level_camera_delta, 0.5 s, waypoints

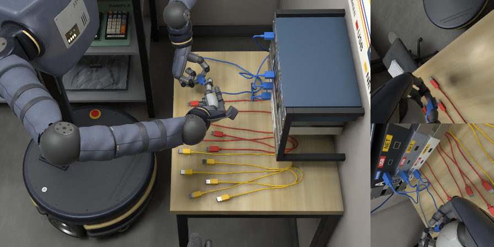R 44 1218 918, -1 1 100, 47 89 -1, 13, tips 15 27 124, 15 67 126, 7 44 74, -10 40 66, -21 39 60. L 15 1316 1014, 73 63 -27, 68 -64 36, 8, tips 18 -31 106, 18 -62 108, 6 -45 63, -10 -42 56, -22 -41 51. Camera 1394, -2 84 55, 100 3 0

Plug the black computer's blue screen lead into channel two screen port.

R488541515485464480501t500500500i499500500m500500500l500500500 L494483476516522478492t500495498i501507497m500501501r500500500l500500500
